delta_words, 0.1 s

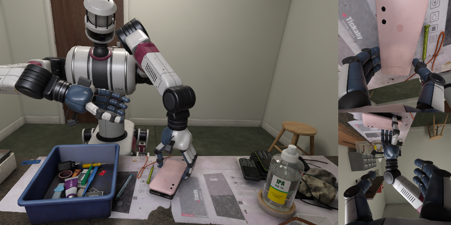R -129 217 568, 94 34 9, -10 0 99, 89, tips 0 -54 145, 23 52 147, 0 53 146, -23 52 147. L 43 400 571, 2 100 2, -93 1 36, 73, tips 0 51 145, 23 -41 146, 0 -40 146, -23 -40 146. Camera 431, 2 35 94, 100 -6 0

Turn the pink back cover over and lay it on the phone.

R right 0 open 1t500500500i500500500m500500500r500500500 L down 2 close 15t500492500i500504500m500505499r500504500
